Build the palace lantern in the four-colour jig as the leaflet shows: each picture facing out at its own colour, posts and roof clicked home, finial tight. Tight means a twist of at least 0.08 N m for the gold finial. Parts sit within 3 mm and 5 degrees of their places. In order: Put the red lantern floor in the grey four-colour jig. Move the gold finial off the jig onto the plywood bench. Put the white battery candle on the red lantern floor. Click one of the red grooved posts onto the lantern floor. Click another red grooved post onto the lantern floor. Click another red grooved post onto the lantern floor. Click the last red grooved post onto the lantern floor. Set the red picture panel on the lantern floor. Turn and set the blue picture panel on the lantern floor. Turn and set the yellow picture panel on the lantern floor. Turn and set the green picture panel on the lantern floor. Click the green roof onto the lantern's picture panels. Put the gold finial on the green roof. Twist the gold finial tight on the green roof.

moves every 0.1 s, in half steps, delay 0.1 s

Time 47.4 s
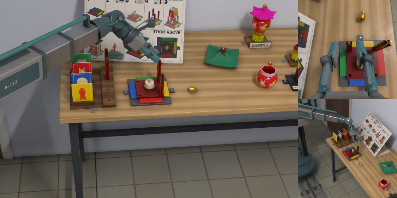C542 R514783636570571509512500401035e456740612

R360480507500500502500
R358502507
R360522507
R370552506
R389576505
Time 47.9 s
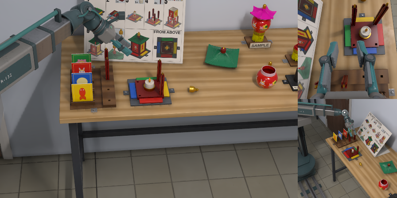C542 R486781638570571509512500401035e432740611

R423590503500502502500
R454592503
R479576503
R492554500
R496530499
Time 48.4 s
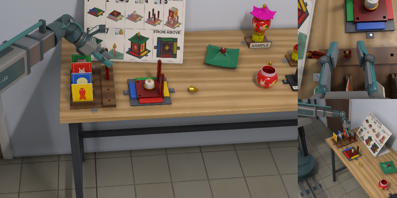C542 R473797638569572508511500401035e423754611

hold
hold
hold
hold
R502500500500500500465
hold
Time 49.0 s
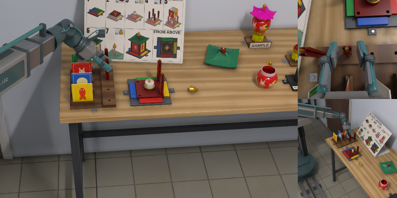C542 R473800638569572508511500401035e423755611

hold
hold
hold
hold
hold
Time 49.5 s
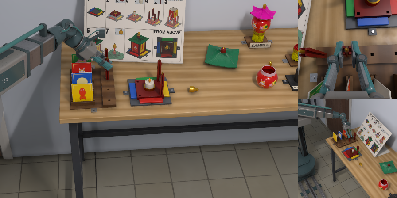C542 R473800638569572508511500401013e423755611

hold
R500490500
R500470498
R511448490
R531430475
R557430457
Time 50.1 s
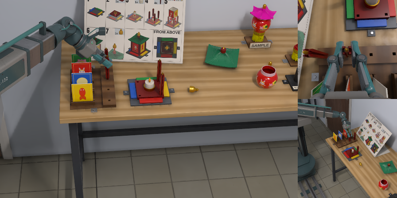C542 R474795638569572508511500401013e424749610

R578446439
R593470429
R600490423
R601504421
R598512422
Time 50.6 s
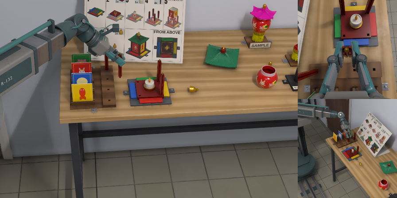C542 R490787625569572508512500401013e439744598

R585520433
R567526447
R544530464
R524530479
R510522492
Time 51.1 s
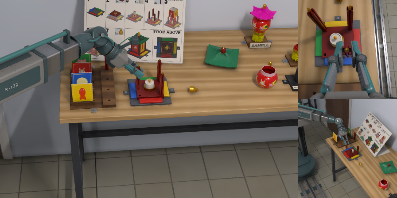C542 R505791613569572508511500401013e450748590

hold
hold
hold
hold
R498504500
R499510498
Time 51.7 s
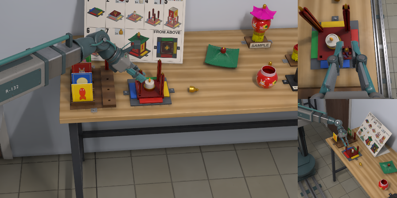C542 R506794613569572508511500401013e450750590

R499514498
R498518500
R498520500
R500520500
R500520500
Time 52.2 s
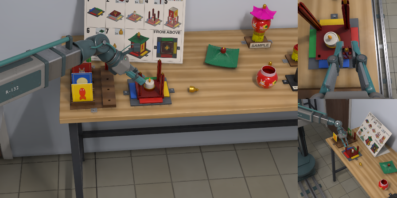C542 R505797612569572508511500401013e450752589

R500522500
R500520500
R500522500
hold
hold
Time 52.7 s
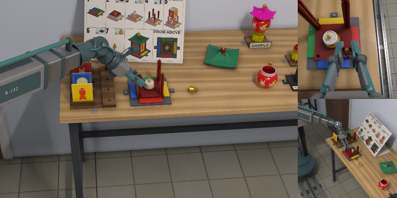C542 R505799612570571508512500401013e449754589

R502512500499500504500
R502504500
R502498500
R500492500
hold
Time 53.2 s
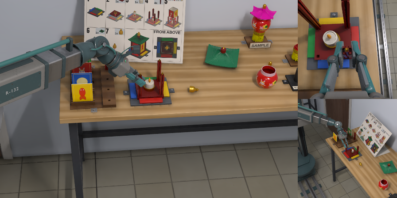C542 R505798613569572508512500401013e450754589

R500492500
hold
hold
hold
R500504500
R500510500500500500519
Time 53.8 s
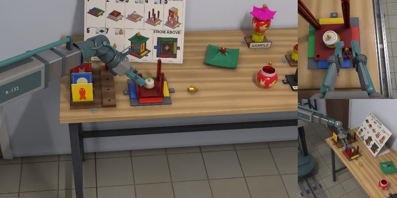C542 R506798613569572508512500401013e450753589

hold
hold
hold
hold
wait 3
R500474500
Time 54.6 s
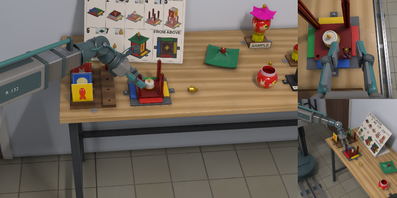C542 R506799613569572508512500401032e450754590

R498444501
R492406508
R485382517500500498503
R470374536500500498503
R455380555500500498503
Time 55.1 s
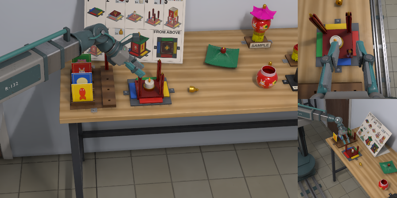C542 R503781615569572508512500401035e448739591

R436404579
R422432596
R412456608
R407470612500500498500
R407484614
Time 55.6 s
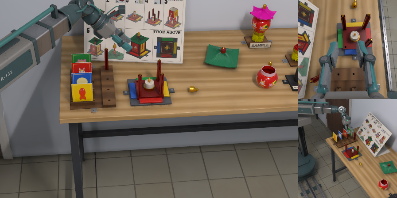C542 R488767633570571508512500401035e436728607

R408504610
R419544597
R437584577
R457618553500500498500
R473634534
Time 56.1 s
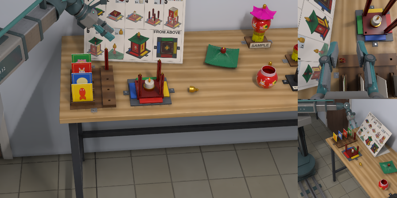C542 R472779653571570508511500401035e423736624

R483630518
R492614508
R495586503
R498560500
R500534500
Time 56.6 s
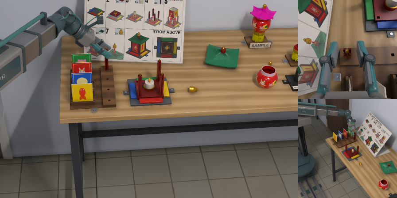C542 R471798654571570508511500401035e421755627

hold
hold
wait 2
R500500500500500500465
hold
hold
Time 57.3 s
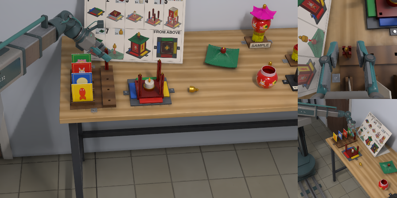C542 R471800654571570508512500401033e421756627

hold
hold
hold
hold
hold
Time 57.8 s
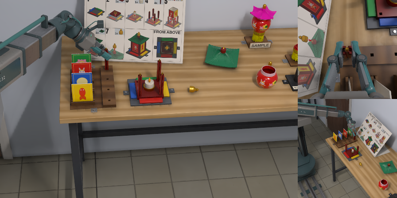C542 R471800654571570508512500401013e421756627

R500490500
R500470500
R510446492
R530426481
R555424464
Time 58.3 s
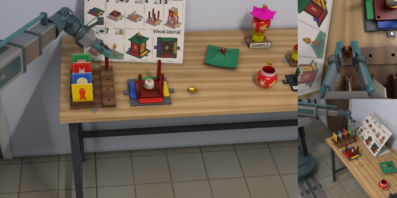C542 R472793653571570508511500401013e423750626

R579438450
R596460438
R606478432
R606496432
R601512435
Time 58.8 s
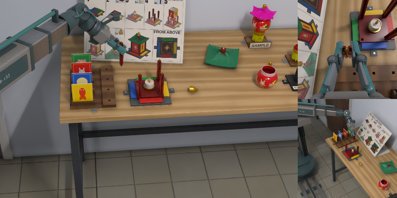C542 R491785642571570508512500401013e438743615

R584528445
R562540460
R538542475
R518536486
R505526495
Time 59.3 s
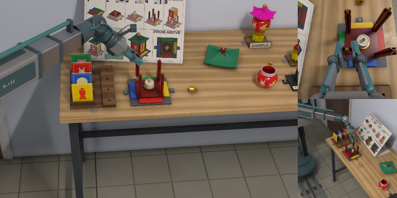C542 R503792634571570508512500401013e448749609

R502514499
hold
R500502500
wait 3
R498504500
R498508500
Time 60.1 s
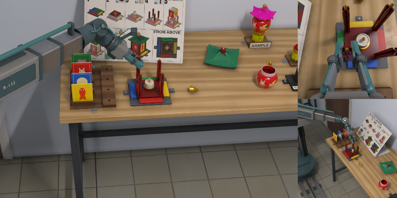C542 R503793633571570508512500401013e449751609

R498514500
R498518500
R498520500
R500522500
R500520500
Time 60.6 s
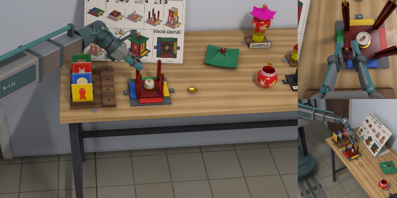C542 R503797633571570508512500401013e448754608

R500520500
R500520500
R500522500
hold
hold
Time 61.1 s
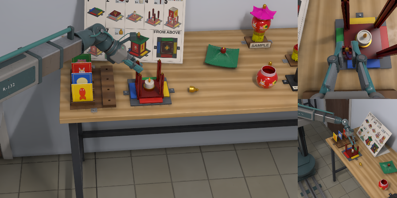C542 R503799633572569509512500401013e448755609

R502512500499500504500
R502504500
R502498500
R500492500
R500490500
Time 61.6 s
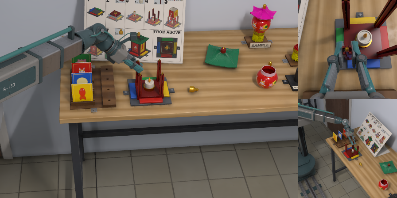C542 R503798633571570508512500401013e448755609

hold
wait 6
R498498500
hold
hold
R498504500
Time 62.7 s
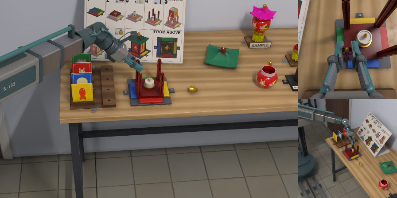C542 R503797633571570509512500401013e448754608

R498510500500500500519
hold
hold
hold
hold
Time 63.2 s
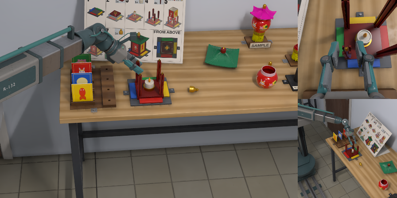C542 R503799633571570509512500401032e448755608

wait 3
R498474500
R492446500
R469416500
R440404501500500502494
R404414504
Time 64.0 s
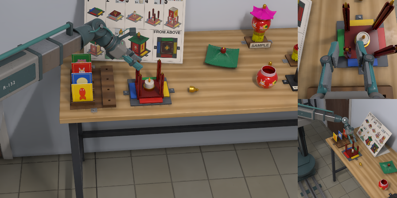C542 R500790633570570509512500401032e445745608

R379432504
R362460506500500502500
R356480506
R354502506
R354520506500500502500
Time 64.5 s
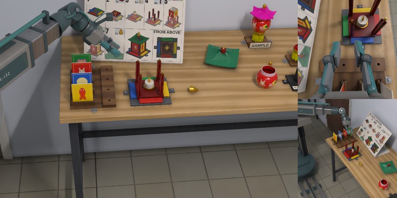C542 R475779635570571509512500401026e422738607

R367548505
R384574503
R417592503
R448594501500500502500
R475578500
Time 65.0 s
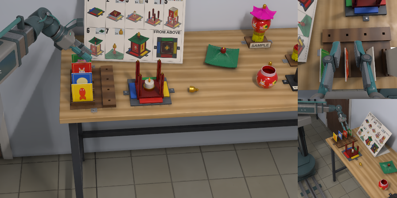C542 R450792635570571508512500401026e404749607

R490556499
R496532499
R498516500500500502500
hold
hold
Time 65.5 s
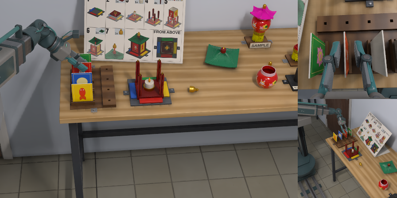C542 R449800635569572508512500401026e403754607

hold
R500500500500500500474
hold
hold
hold
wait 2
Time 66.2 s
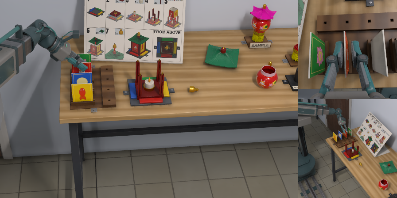C542 R449800635569572508512500401003e403754607

hold
hold
R500496500
R500480500
R500458500
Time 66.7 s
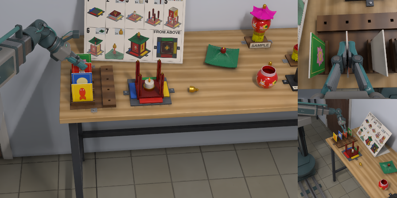C542 R449799635569572508512500401001e403754607

R502428500
R504404499
R513386497
R525378492
R550386484
